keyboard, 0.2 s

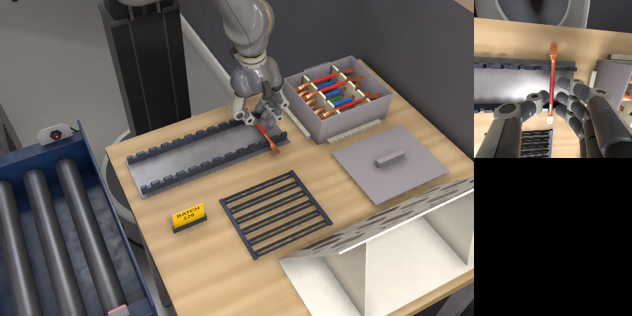R 46 811 847, 10 99 5, 89 -11 45, 11, tips 0 -18 176, 30 16 178, 0 16 178, -30 17 178. Base. Camera 1714, -1 75 66, 100 1 0

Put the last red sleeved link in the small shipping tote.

> f1
